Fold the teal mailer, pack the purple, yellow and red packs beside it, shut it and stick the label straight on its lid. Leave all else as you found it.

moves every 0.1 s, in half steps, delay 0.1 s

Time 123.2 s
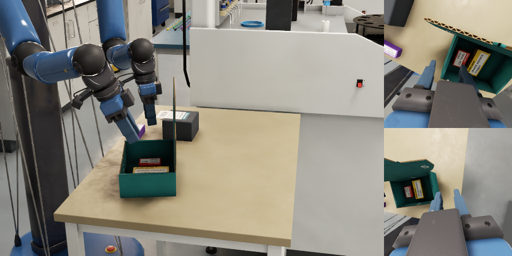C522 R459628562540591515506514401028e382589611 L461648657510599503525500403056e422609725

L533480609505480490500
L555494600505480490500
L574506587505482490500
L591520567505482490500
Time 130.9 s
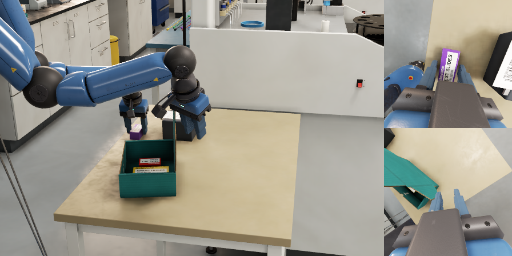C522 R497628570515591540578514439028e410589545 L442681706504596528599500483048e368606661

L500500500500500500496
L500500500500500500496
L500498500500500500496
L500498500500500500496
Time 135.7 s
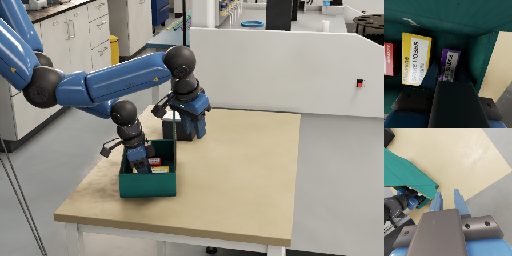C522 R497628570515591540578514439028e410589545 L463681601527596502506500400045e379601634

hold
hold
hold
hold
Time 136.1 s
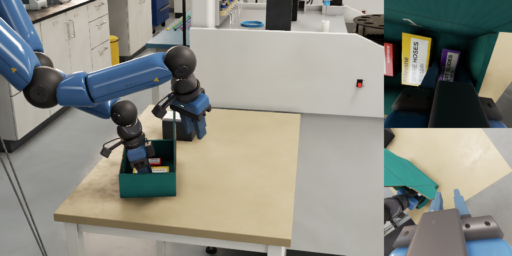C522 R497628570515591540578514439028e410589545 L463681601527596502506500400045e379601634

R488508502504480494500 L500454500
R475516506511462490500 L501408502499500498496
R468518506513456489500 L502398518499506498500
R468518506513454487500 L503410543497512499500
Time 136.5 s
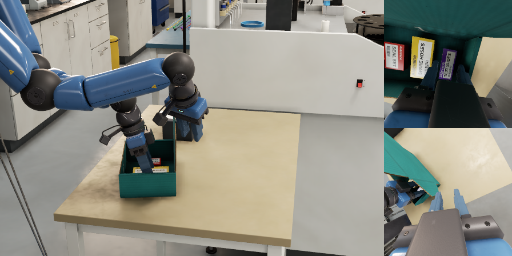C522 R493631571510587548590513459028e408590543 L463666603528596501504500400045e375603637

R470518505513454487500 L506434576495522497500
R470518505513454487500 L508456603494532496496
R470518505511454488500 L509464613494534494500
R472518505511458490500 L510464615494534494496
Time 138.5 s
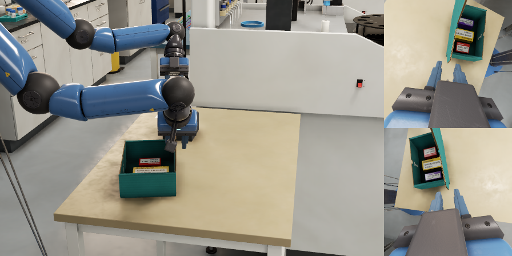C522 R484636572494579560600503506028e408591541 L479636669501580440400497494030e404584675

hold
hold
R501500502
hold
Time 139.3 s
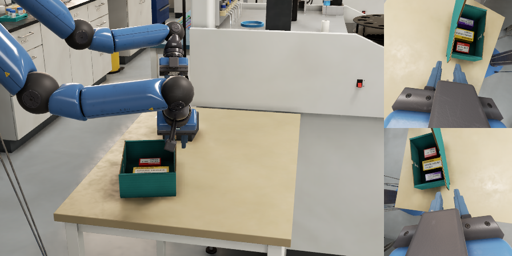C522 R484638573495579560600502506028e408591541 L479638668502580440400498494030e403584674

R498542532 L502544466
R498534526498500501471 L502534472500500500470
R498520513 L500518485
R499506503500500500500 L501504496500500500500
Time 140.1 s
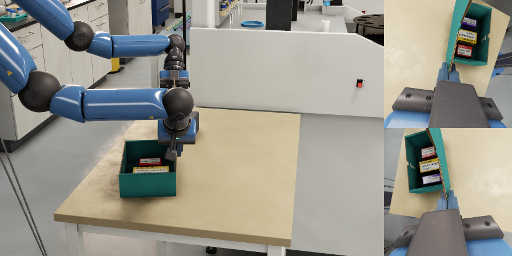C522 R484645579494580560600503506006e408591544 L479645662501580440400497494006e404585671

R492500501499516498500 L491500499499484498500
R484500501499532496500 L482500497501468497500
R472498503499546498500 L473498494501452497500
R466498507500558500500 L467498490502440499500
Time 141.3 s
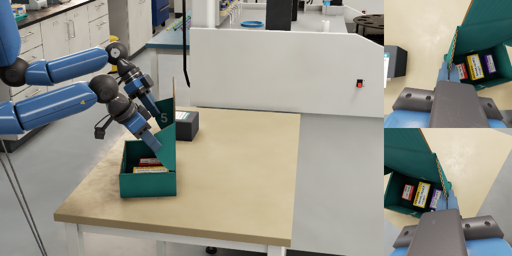C522 R470645588556581519532501405006e363609548 L466645651557581488480500402006e354609652

R497500530500562500500 L499500471500438500500
R496502527499554498500 L500502473501448497500
R488508516501532485500 L492508482501468483500
R478516505503510470500 L481518493500488468500
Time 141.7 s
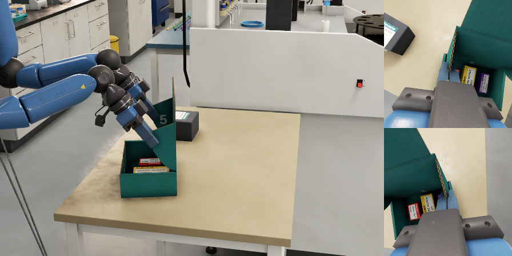C522 R468646593563578497494501400006e364608552 L465646646562577512518500402006e350609651

R470524499504502459500 L470526497502498460500
R470528497502500453500 L468530500504500455500
R477528499502498460500 L475530500504502459500
R484526501502498466500 L483528499502502466500
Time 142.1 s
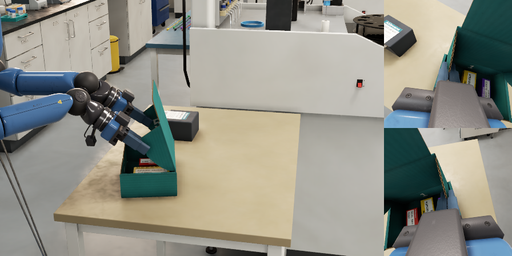C522 R462651592584554497494504400005e352609544 L459651646583554514519496402006e333609654

R487524500503500470500 L487528498501502470500
R489522499502500474500 L487528498502502474500
R492520501501500479500 L489524499501500479500
R494516500502500480500 L491522499500500481500
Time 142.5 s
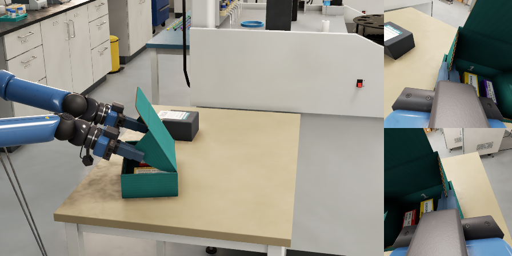C522 R460656593594534498496507400002e350609541 L457655646593535514517494402006e329608655

R494514500501500483500 L493520498501500483500
R495512497498496486500 L494518502503504484500
R498510494494492487500 L496516506508510487500
R498510492492488488500 L496514508511512490500
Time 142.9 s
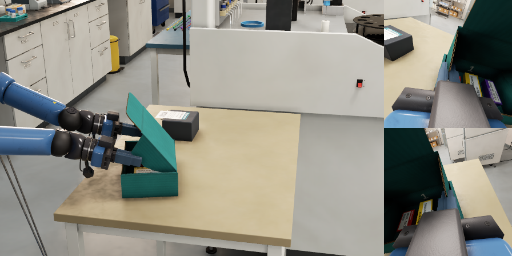C522 R458659592598522501500505400002e350609542 L455658646597522511512495401006e330608655

R498508492491488490500 L497514509512512492500
R496506495494492494500 L496512508507508496500
hold
R500500500 L499506503500500500500
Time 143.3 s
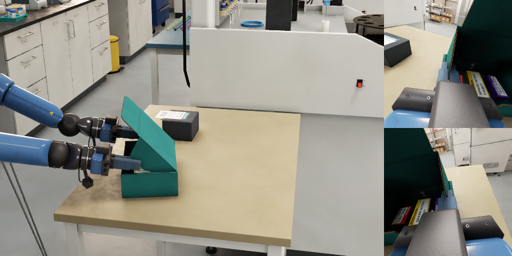C522 R458660591598517506506501400002e349609541 L455660647598517506506500400006e330608654

hold
hold
L500500500500500500500
hold
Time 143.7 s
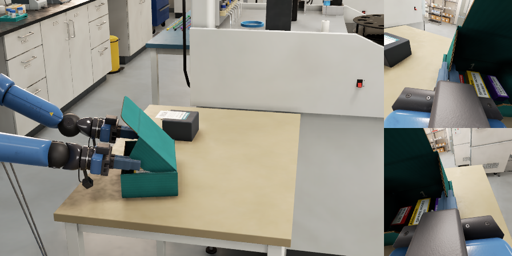C522 R458660591598517506506501400002e349609541 L455660646598516506506500400006e330608654

hold
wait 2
L500500500
hold
hold
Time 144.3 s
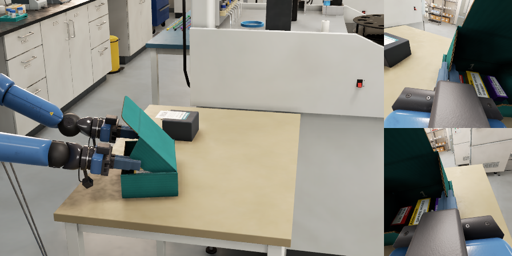C522 R458660591598517506506501400002e349609541 L455659646598516506506500400006e330608654

hold
L501500502500500500510
hold
L500500500
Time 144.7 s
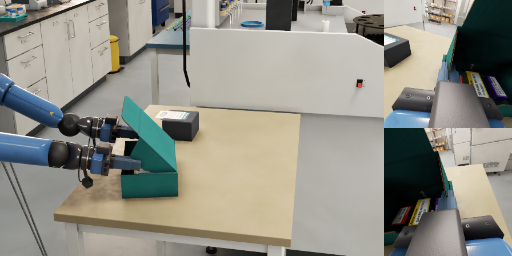C522 R458660591598518506506501400002e349609541 L455659646598517505506500400010e330608654

L500500500
L485498500
L450494501501498502500
L429488494503498501540
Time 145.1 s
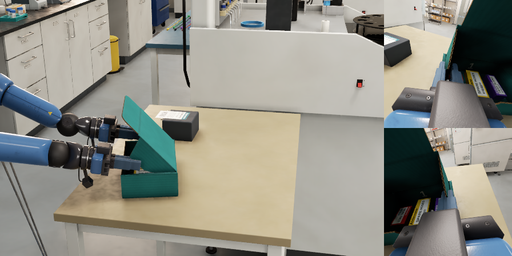C522 R458660591598518507507501400002e349609541 L450659646598517506506500400016e325607655

L438474476503502503540
L457464464504502505528
L474460452504502507500
R500500500499500498500 L490456442506502511500
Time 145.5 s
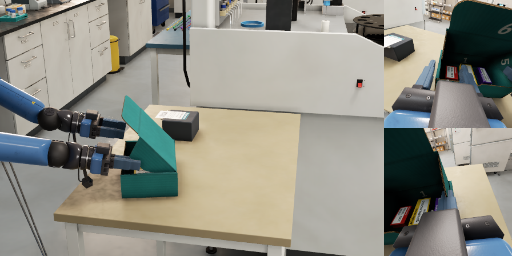C522 R458660591598518506506501400002e349609541 L439652639598521506505503400058e316604663

L497454440506502513500
L498448429508504512500
L498438416509504514500
L498432408510506518500
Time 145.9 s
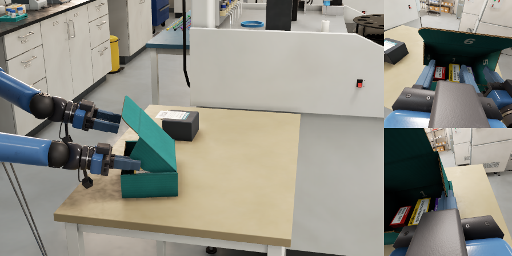C522 R458660591598517507507500400002e349609541 L439640623595530505503509400058e323605670

L497430406513508521500
L503424413521514525500
L511420423530522528500
L519428450538530532500
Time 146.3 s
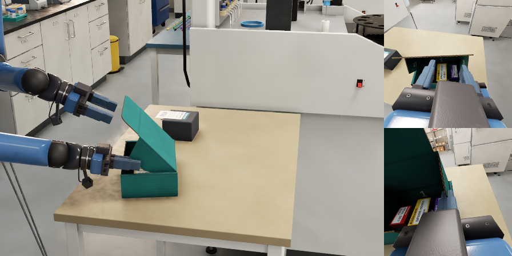C522 R458660591598517507507500400002e349609541 L439623604588547501489524403058e335608663

L524446484542538533500
L528462516546544531500
L533476544550548530500
L535486564550550530500
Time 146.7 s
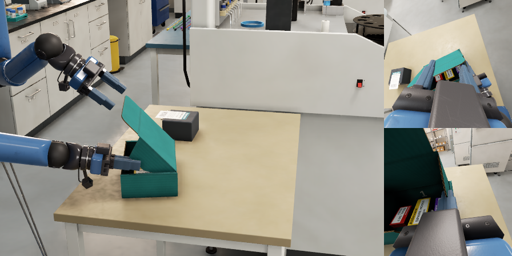C522 R458660591598517507507500400002e349609541 L446614606574567495452547425058e344609652

L535492577550552530500
L535496581549552528500
L535498583551552528500
L535508564546546525500
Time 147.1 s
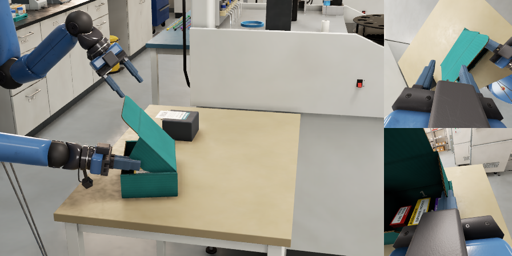C522 R458660591598517507507500400002e349609541 L453613624555583498420552470058e358608647

L533532523533534519500
L519552494519520515500
L501556489509510516500
L484554497501502516500
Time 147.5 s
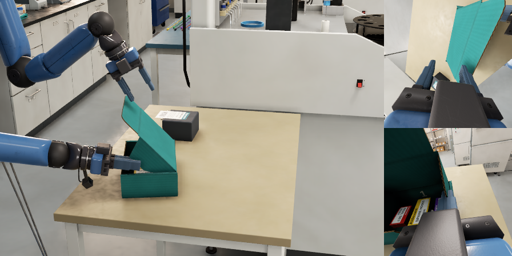C522 R458660591598517507507500400002e349609541 L458623626543590503410543494058e365607645

L475554500499500515500
L477554499499500515500
L485560500500500513500
L500560500500498506500
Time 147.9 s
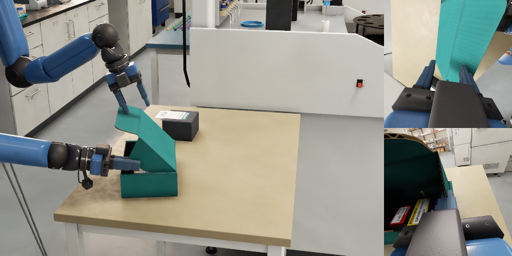C522 R458660591598516506507500400002e349609541 L453634626533594502406533494058e363607646

R503498501 L515554500499498498500
L523542501499500492500
L526528502502500487500
L526520502502500474500
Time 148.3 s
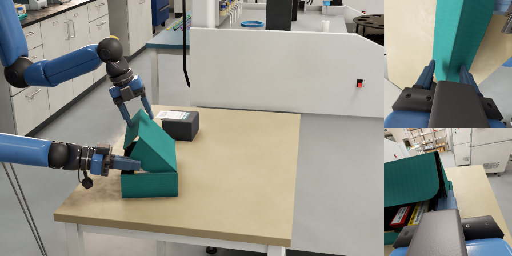C522 R458660591598517506506500400002e349609541 L457642626536593503407536494058e362608646

L522514503503500451500
L513506502504500446460
L504496501502500468460
L504496499501500489460
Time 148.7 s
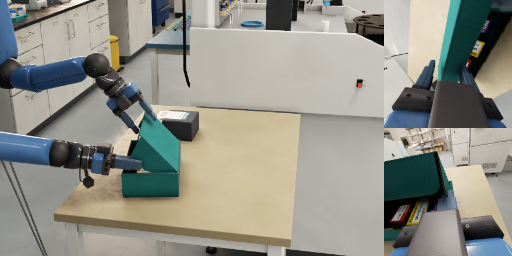C522 R458660591598517505505499400002e350609542 L460644626561579504421561495053e349609650

L504498499499500498460
L506498498499500498461
hold
hold
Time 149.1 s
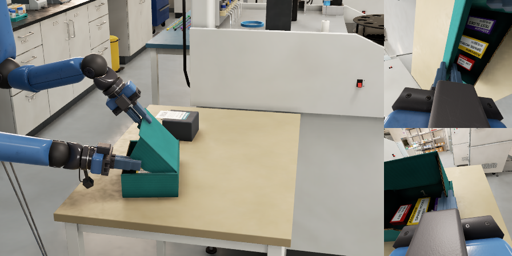C522 R458660590599516505505499400002e350609541 L461643626563578505422563495006e349609650

hold
hold
L498508501
L498508501499498503531
hold
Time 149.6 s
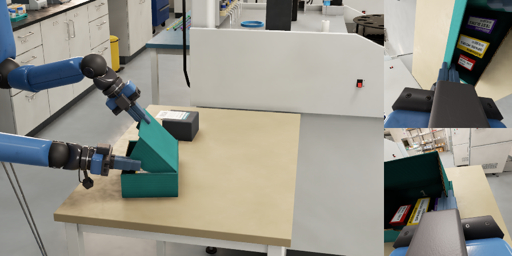C522 R458660591598517505505499400002e350609541 L460643626562578505422563496006e349609650

hold
hold
hold
hold
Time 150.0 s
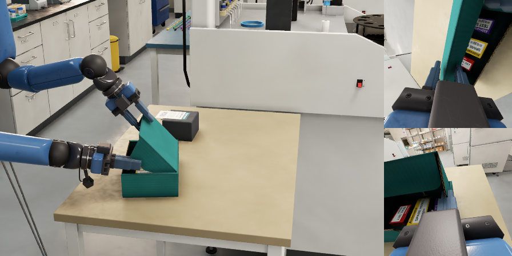C522 R458660591598517505506499400002e349609541 L460644626562579505421562495037e349609650

L500502500498500507500
L493504498497500524500
L489504497498500539500
L489506497497500543500
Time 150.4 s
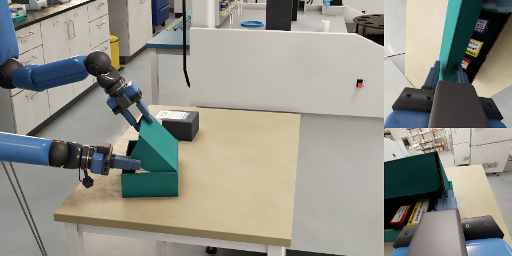C522 R458660591598517506506500400002e349609541 L459645626548588504413548494037e356609648

L489504499496498535500
L494500500498500520500
L496502501500500506497
L498502501500500500496
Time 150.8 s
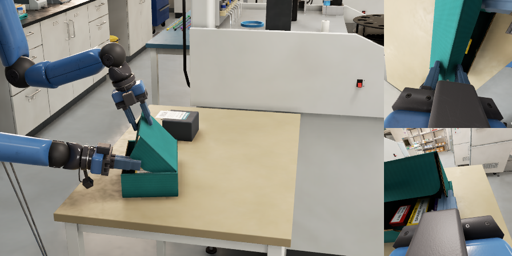C522 R458660591598517506506499400002e349609541 L458645626533594502406533494038e363607646

L498502501500500500508
hold
hold
hold
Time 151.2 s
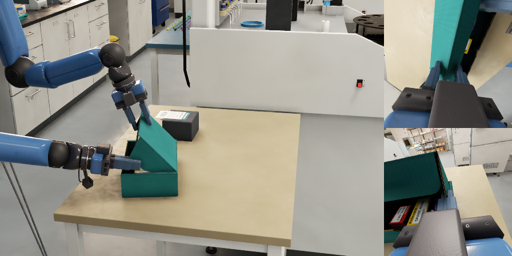C522 R458660591598517506506500400002e349609541 L457645626534594502406534494036e363607646

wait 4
R499498498
hold
hold
R499498498502500499514
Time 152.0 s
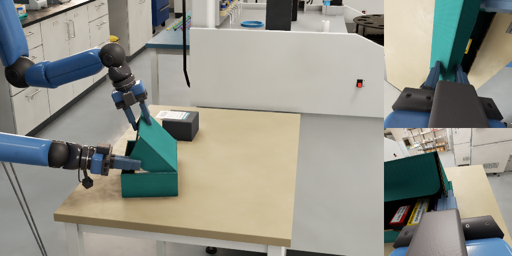C522 R458660591598517506507499400002e349609541 L457645626534594502406534494036e363607646

hold
hold
L498502501
R496500501
R473496500
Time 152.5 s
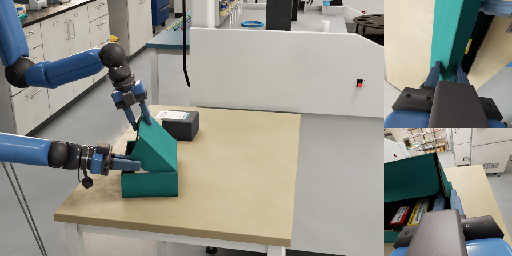C522 R458660590598517506507500400016e349609541 L457645626534594502406534494036e363607646

R447490498 L498504501
R432488497 L489516499501498485500
R437488493498502501484 L479530499501498470500
R478492469485514507500 L475538500501500464500
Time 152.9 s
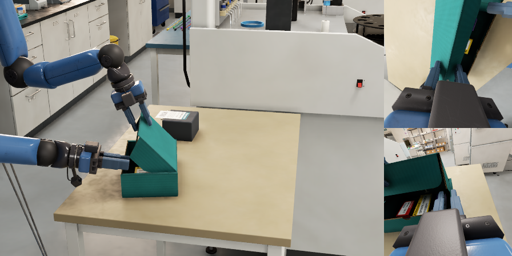C522 R446658590598517506506500400016e343608532 L456647626541591503409541493036e355609648

R526498443469528514500 L477540501502500461500
R546504433461534521500 L482542502502500461500
R539510433461532527500 L485542500500500462500
R532514437465526534500 L488544502500500462500
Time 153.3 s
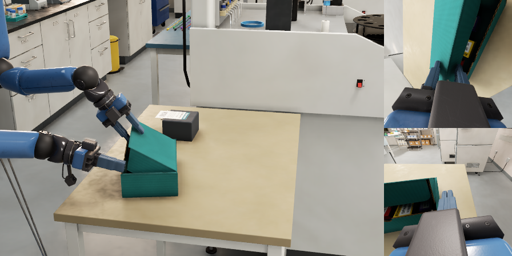C522 R450658578594528482488477403000e345609537 L451655626565576505424565494036e338609654

R525516440466522538500 L489542499502500466503
R516516451472516538500 L489524499500502500500
R509516463478510536500 L487504498500504540500
R507516468481506538500 L487492498498504559507
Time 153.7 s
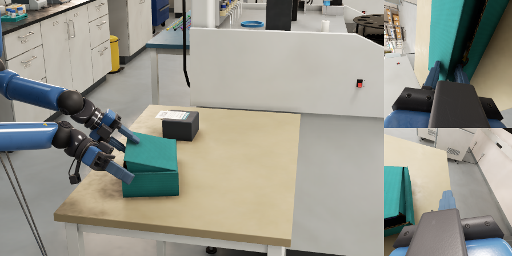C522 R455661566580546461486452414000e349609542 L449662626572570505431572495040e336609655

R505516469482502543500 L482496495497502568500
R503518472485498551500 L480500496497502568500
R502518480488492554500 L482512497498502558500
R498516488492486555500 L487524500498500545500
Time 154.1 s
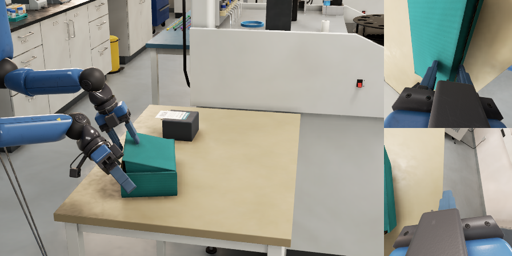C522 R456665560560565454505440420000e355609546 L445661625532595502405532496046e353609649

R498510494498478553500 L492530501498500532500
R499506503502472552500 L496530501500500519500
R499502509507466548500 L498526501501500510500
R502494514510460545500 L498512501499500504460
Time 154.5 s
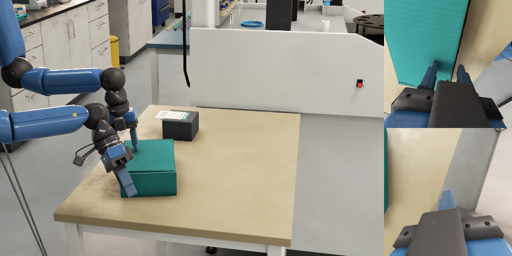C522 R455668559538585463542449425000e362609548 L444667625511599501401511496046e361608647

R504488518515456541500 L497482503498500501460
R507482521521452538500 L505454509494500502460
R509474522522446531500 L533438525484500503460
R510468524525442526500 L559440540474502504500
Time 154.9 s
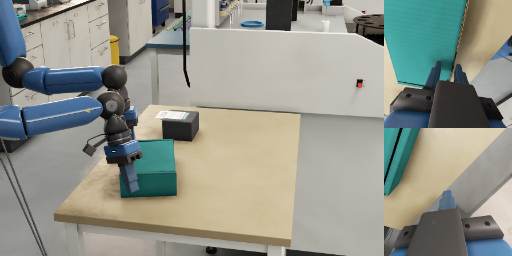C522 R456665563519597485578476442000e369608549 L445661627510599497401509496019e363608648

R512460525529438518500 L568444549468502504500
R514452525531436511500 L563450547470502503500
R514446523533432504500 L538470528482502504500
R512444517531438498500
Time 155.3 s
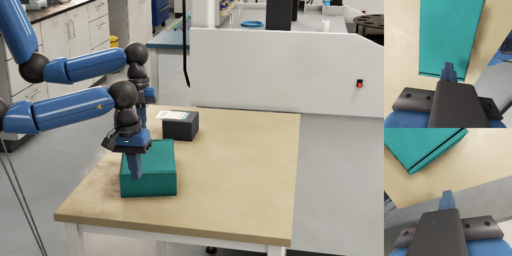C522 R459655569508599514598495482000e377606547 L459650637507597475400506496000e376604652

R507466508518464498500
R501488502
R498498501500498500500
hold
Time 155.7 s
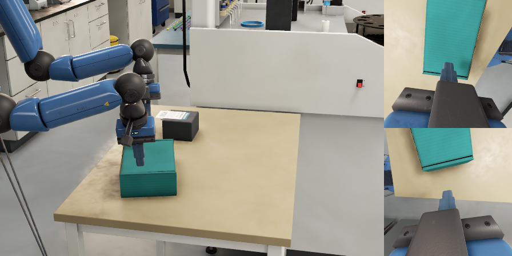C522 R461649570504596527600495505000e380605547 L459649637506597474400505496000e376604651

R500502500
hold
hold
L499500498
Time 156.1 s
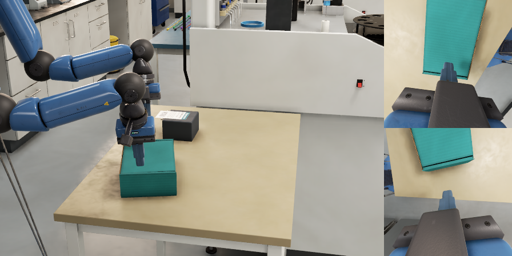C522 R461649571504596526600495505000e380605547 L459650637506597474400505496000e376604652

R499502498 L499500496
hold
hold
L501498508501500497540
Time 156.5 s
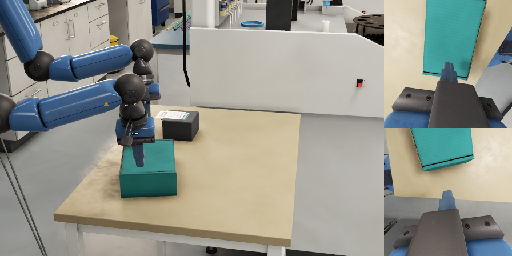C522 R461650570504596526600495505000e380605547 L459650636506597475400505496000e376604651

L499498542504502486540
L500496580504502473540
L500494597505504469540
L498494599506504467540
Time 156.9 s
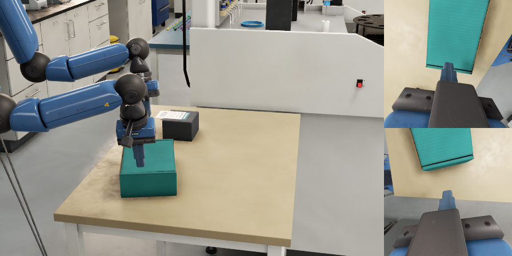C522 R461650570504596526600495505000e380605547 L459649648519595477402518497010e369606654

L500494599506504467533
L502494596507504468500
L502494596509504468500
L500494597509504468500
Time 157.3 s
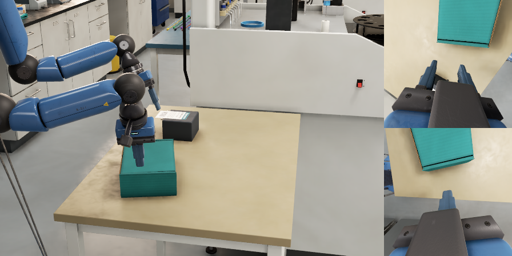C522 R460650570504596526600495505000e380605547 L459648670541589480409542502051e359608657

L500492597507504468500
L498492597507504468500
L498492599506504467500
L500492597506504467500
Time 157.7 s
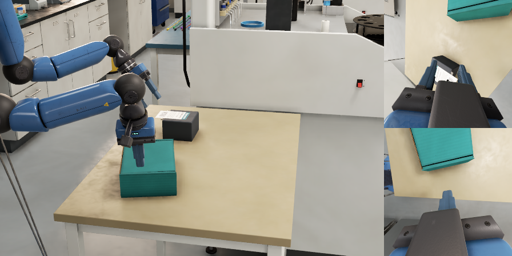C522 R461650570504596526600495505000e380605547 L459646691561577482422563508051e356608659

L500490597509504468500
L499490589507504470500
L499494555505502482500
L500498519
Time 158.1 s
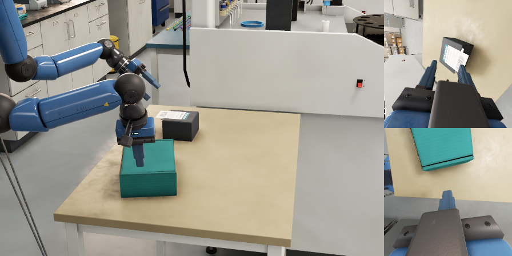C522 R461650570504596526600495505000e380605547 L459644711576562483439578513051e358608665

hold
L499498496
L499504498
L504530499
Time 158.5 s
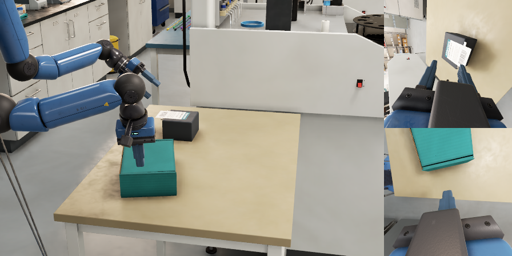C522 R461650570504596526600495505000e380605547 L459644712577562484440579513051e358608665

L508554499
L510562499
L515556500
L518542496
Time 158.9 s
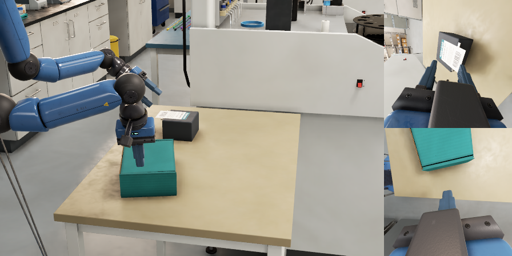C522 R461650570504596526600495505000e380605547 L461656712577562483440579513051e360607666

L522528495
L523522495
L523518495
L514510498
